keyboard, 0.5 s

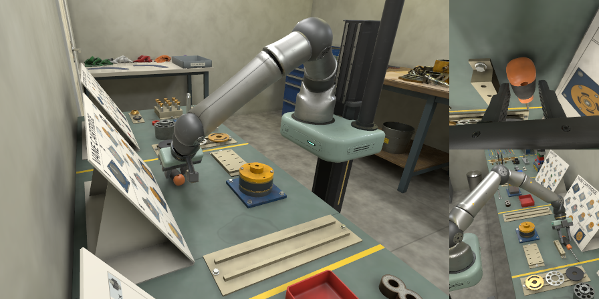R -138 418 735, -28 81 51, -87 0 -49, 38. Base. Camera 447, 1 42 91, 100 -2 0

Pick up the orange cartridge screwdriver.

> f10
